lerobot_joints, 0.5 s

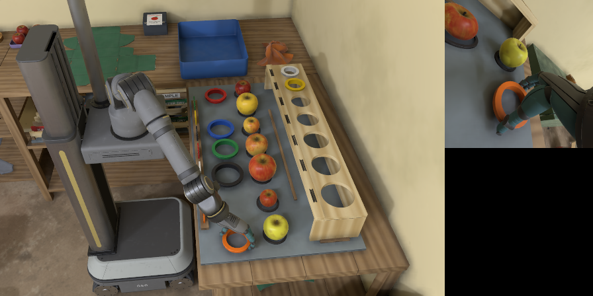R joints 72 50 14 79 29 23 -60, 386 -475 31, 2 -1 -100, 87 -50 2, 80, tips 13 -11 103, 18 83 106, 3 81 105. Torso joints 512. Base. Camera 281 -1105 1028, 7 71 -70, 100 -10 0
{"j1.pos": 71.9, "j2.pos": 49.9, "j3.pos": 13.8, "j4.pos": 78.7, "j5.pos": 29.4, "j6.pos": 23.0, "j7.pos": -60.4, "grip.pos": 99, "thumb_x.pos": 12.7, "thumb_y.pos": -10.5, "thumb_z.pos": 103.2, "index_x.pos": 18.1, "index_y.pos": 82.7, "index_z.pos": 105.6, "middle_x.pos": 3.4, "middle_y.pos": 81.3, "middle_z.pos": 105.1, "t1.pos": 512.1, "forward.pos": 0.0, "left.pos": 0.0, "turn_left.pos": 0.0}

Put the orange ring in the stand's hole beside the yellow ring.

{"j1.pos": 58.6, "j2.pos": 35.3, "j3.pos": 5.2, "j4.pos": 86.4, "j5.pos": 25.0, "j6.pos": 27.4, "j7.pos": -43.2, "grip.pos": 81, "thumb_x.pos": 12.7, "thumb_y.pos": 2.9, "thumb_z.pos": 106.5, "index_x.pos": 17.9, "index_y.pos": 77.0, "index_z.pos": 106.3, "middle_x.pos": 3.5, "middle_y.pos": 76.1, "middle_z.pos": 105.1, "t1.pos": 512.0, "forward.pos": 0.2, "left.pos": 0.1, "turn_left.pos": 0.0}
